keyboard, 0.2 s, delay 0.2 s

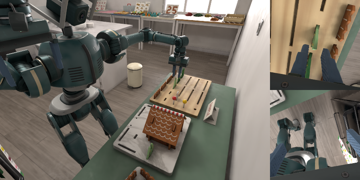R -259 180 363, 0 100 0, -64 0 -77, 110. L 258 465 868, 0 100 0, -85 0 53, 24. Base. Camera 573, -1 55 83, 100 1 0

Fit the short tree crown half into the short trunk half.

L> f6
